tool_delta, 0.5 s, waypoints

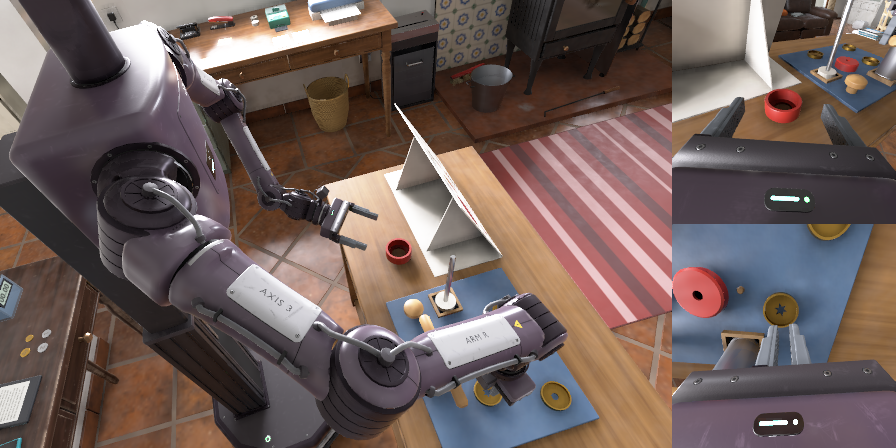R 204 838 246, 0 100 0, 43 0 -90, 13. L -21 844 665, 91 25 -33, -34 1 -94, 96. Base. Camera 1703, -10 77 63, 99 13 0

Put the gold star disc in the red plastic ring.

R501500519500500500500 L483502532500501500500 B500500500
